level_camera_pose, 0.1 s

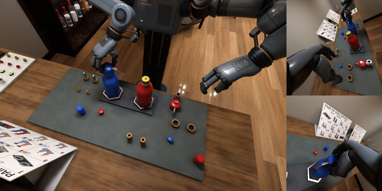R -142 468 459, -1 100 -1, -84 -1 -53, 44, tips 12 16 123, 26 75 125, 6 76 124, -14 42 56. L 270 395 308, 0 100 -1, 97 0 24, 68, tips 16 -4 123, 27 -89 124, 6 -89 125, -13 -41 66. Base. Camera 704, 3 83 55, 100 -4 0
R464617365499600499416499447044t500500500i500500500m500500500r500500500 L568599327500600499597500524068t500500500i500500500m500500500r500500500 B500500500

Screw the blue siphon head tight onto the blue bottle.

R464619365500600499414500449044t500499500i500501500m500501500 L567599327500600500597500524069
